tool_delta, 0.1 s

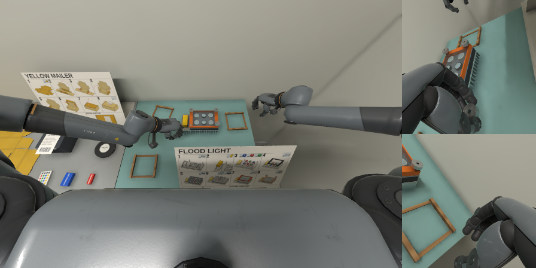R 303 563 438, 1 100 1, -41 0 91, 35, tips 17 21 124, 26 72 124, 6 72 124, -13 40 67. L -125 587 302, 0 100 0, -82 0 -57, 18, tips 17 -29 123, 25 -63 125, 6 -63 125, -14 -43 57. Base. Head 0 62. Camera 690, 0 88 47, 100 0 0

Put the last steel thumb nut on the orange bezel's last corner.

R500500500500500500499t500500500i500500500m500500500r500500500 L485444489501499499485t501484495i499509497m500508497r500500500 B500500500 E500500
